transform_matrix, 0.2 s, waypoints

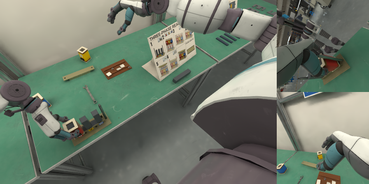R 744 -334 1112, 19 68 -71, 97 -4 23, 71, tips 21 12 153, 30 103 155, 5 104 155. L 485 97 880, -1 -42 -91, 100 -1 0, 51, tips 21 -23 153, 30 -94 155, 6 -94 154. Base. Camera 128 -41 1500, 45 -32 -83, -58 -82 0
right matrix: -0.125 0.973 0.195 0.744 0.734 -0.041 0.678 -0.334 0.668 0.228 -0.709 1.112; gripper: 0.071; thumb: 0.021 0.012 0.153; index: 0.030 0.103 0.155; middle: 0.005 0.104 0.155
left matrix: 0.011 1.000 -0.011 0.485 0.905 -0.014 -0.425 0.097 -0.425 -0.005 -0.905 0.880; gripper: 0.051; thumb: 0.021 -0.023 0.153; index: 0.030 -0.094 0.155; middle: 0.006 -0.094 0.154
base: 0.000 0.000 0.000

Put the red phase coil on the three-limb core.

right matrix: -0.127 0.972 0.196 0.743 0.734 -0.041 0.678 -0.334 0.668 0.230 -0.708 1.113
left matrix: 0.011 1.000 -0.005 0.485 0.906 -0.012 -0.424 0.099 -0.424 0.000 -0.906 0.875; gripper: 0.036; thumb: 0.022 -0.053 0.146; index: 0.029 -0.074 0.151; middle: 0.006 -0.083 0.151
